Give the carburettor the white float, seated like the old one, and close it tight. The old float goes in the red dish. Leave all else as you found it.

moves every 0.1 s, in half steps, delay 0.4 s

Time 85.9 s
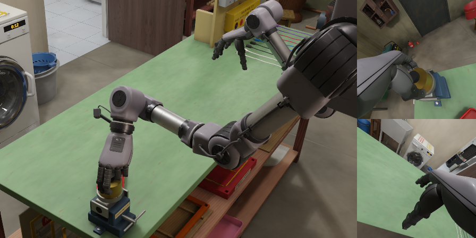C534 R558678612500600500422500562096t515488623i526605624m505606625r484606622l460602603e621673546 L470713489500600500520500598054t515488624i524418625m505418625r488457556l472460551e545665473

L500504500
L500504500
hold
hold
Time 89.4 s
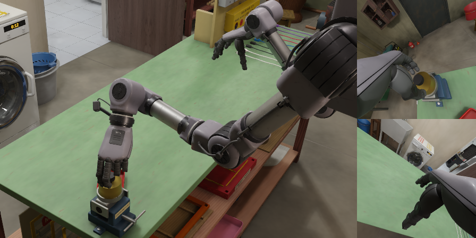C534 R558678612500600500422500562096t515488623i526605624m505606625r484606622l460602603e621673546 L470707489500600500520500598052t515488625i523420625m505420625r489460566l473462559e545665473

Lt500495500i500505500m500505500
Lt500495500i500505500m500505500
Lt500495500i500505500m500505500
Lt500495500i500505500m500505500
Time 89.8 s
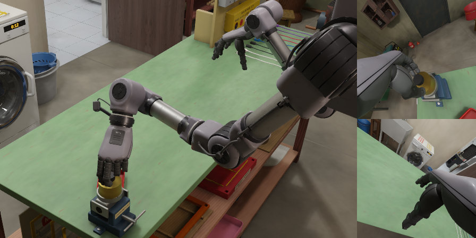C534 R558678612500600500422500562096t515488623i526605624m505606625r484606622l460602603e621673546 L470707489500600500520500598040t515482625i523427625m505428625r489460566l473462559e545665473

Lt500495500i500501500m500505500
Lt500495500m500506500
Lt500498499i500502499m500501499
Lt501492498i499507499m500504498r500500499l500500499
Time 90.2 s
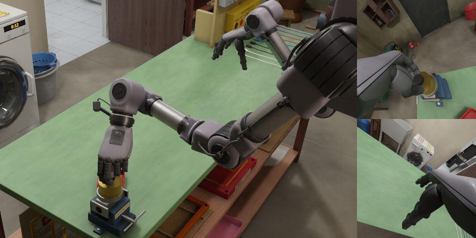C534 R558678612500600500422500562096t515488623i526605624m505606625r484606622l460602603e621673546 L470707489500600500520500598028t515477625i522433625m505434625r489460566l473462559e545665473

Lt501485496i499510498m500508496r500500497l500500497
Lt501483495i499510497m500509496
L502500500500508500500t501487497i499508498m500507497r500500497
L502500500500524500500r500500497l500500498
L500500500500548500500l500500498
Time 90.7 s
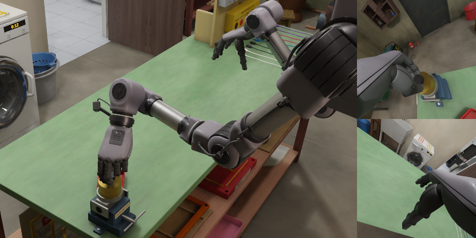C534 R558678612500600500422500562096t515488623i526605624m505606625r484606622l460602603e621673546 L470707489500600500520500598022t515473624i522435626m505437626r489460565l473462559e545665473

L500500500500574500500t501485496i499509497m500508497r500500497l500500498
L500500500500594500500t501484495r500499497l500499498
L502500500500600502500t501482494i499510496m500509496l500499498
L502500500500602502500t501481494i499511497r500499498l500499498
